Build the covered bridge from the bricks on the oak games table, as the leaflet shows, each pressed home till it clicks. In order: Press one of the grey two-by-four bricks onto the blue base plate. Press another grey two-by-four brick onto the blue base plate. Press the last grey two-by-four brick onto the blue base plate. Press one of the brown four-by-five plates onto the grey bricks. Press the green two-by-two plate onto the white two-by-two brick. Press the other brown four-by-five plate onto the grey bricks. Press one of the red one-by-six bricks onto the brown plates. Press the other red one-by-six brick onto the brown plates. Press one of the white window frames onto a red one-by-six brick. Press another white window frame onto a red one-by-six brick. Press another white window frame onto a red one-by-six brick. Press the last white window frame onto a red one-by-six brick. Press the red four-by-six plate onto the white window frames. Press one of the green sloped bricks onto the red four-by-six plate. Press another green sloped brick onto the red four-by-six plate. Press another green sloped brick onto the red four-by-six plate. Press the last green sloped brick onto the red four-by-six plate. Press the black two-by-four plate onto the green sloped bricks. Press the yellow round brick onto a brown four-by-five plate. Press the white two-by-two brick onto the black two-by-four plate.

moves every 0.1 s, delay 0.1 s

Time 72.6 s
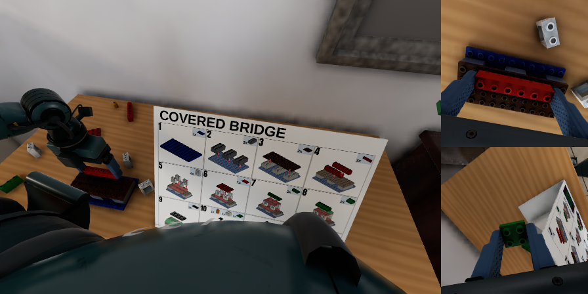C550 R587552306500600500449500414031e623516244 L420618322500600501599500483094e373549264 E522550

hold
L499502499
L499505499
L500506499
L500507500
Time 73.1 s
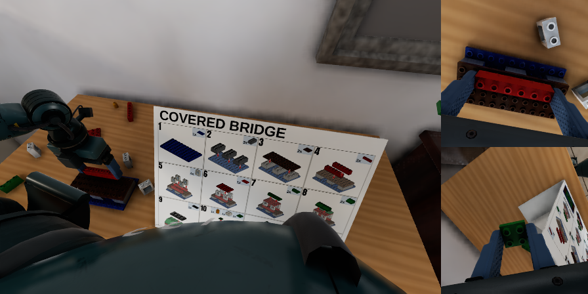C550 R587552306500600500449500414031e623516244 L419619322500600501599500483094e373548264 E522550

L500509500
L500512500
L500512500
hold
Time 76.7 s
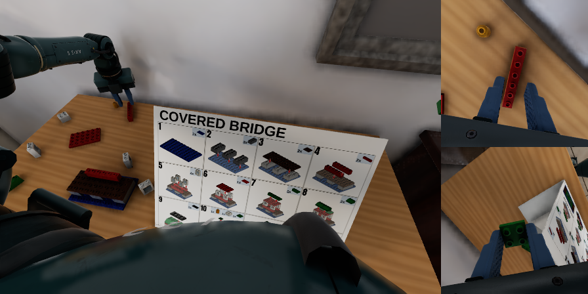C550 R587552306500600500449500414031e623516244 L413620397496599512596500530028e406542320 E522550

L499516500
L500522500
L500520500
L501512500500500500472
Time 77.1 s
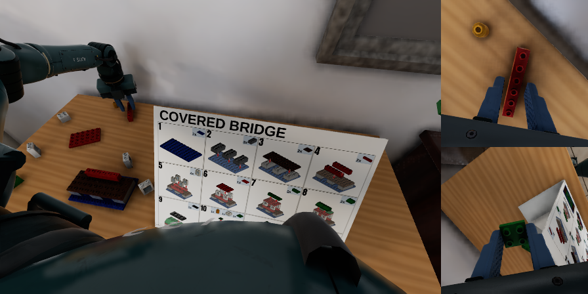C550 R587552306500600500449500414031e623516244 L413626397496599512596500530028e407545321 E522550

hold
L500501500
hold
hold
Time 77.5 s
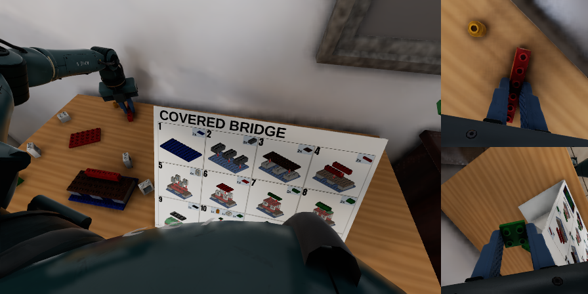C550 R587552306500600500449500414031e623516244 L413629397496599512596500530014e408547321 E522550

hold
L500494496500504501500
L500484489499510501500
L501477475498519501500
L502478457497529500500
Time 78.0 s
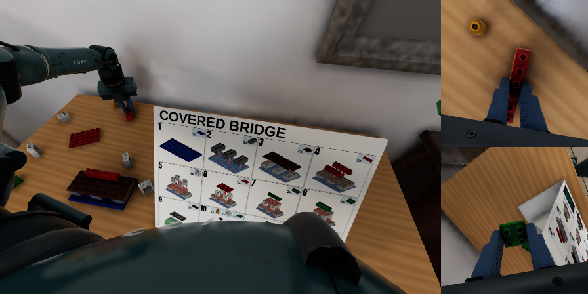C550 R587552306500600500449500414031e623516244 L413626395496599512597501523014e405544319 E522550

L502483444497536500500
L502486438497539500500
L503488436497540500500
L503488436497540500500
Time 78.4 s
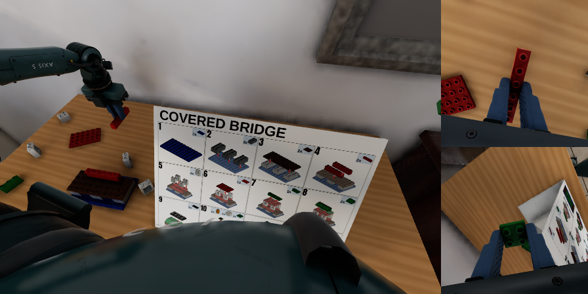C550 R587552306500600500449500414031e623516244 L414618375500600510597502476014e388540303 E522550

L503488435497541499500
L503488436498540499500
L503488436498540498500e482511445
L503489436499540498500e487515444
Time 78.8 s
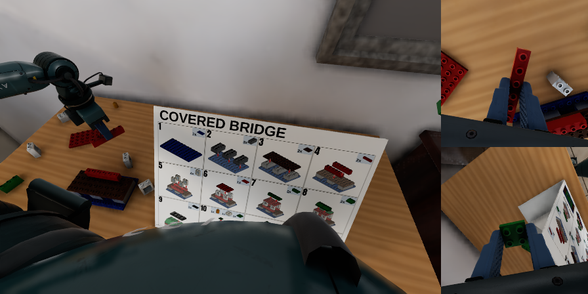C550 R587552306500600500449500414031e623516244 L415613348505600506568501427014e376543281 E522550

L503491436499541497500
L503495436500540498500
L502505444500537498500e499505448
L501519460500532497500e501502464
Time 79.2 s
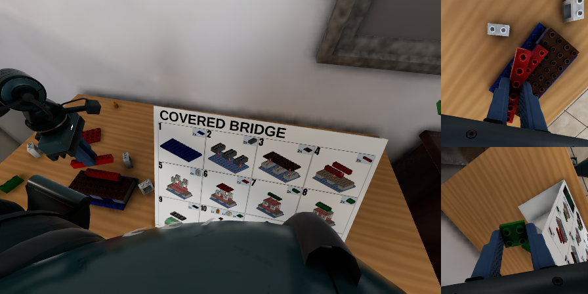C550 R587552306500600500449500414031e623516244 L417609322509600502517500401014e372548257 E522550

L501525478500523498500e501500484
L500520490500511499500
L500511497
hold
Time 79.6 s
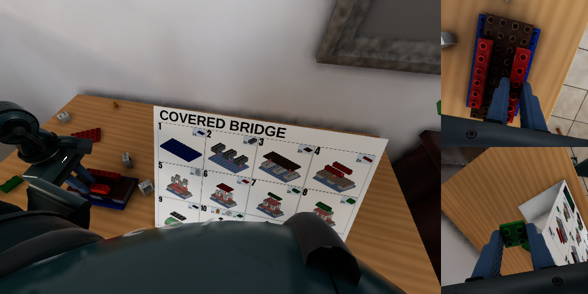C550 R587552306500600500449500414031e623516244 L417617310512599499483501401014e372548247 E522550

hold
hold
L500502500499500500500
L500505500
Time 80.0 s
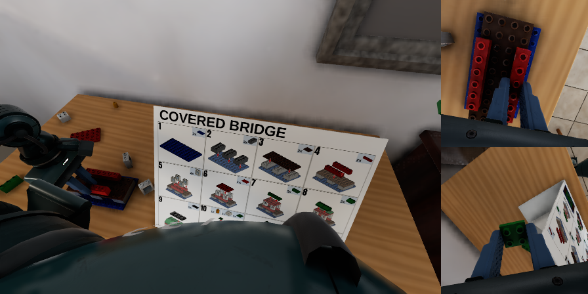C550 R587552306500600500449500414031e623516244 L417618310512599499483501401014e372548247 E522550

L500506501
L500506500
L500509500
L500512499
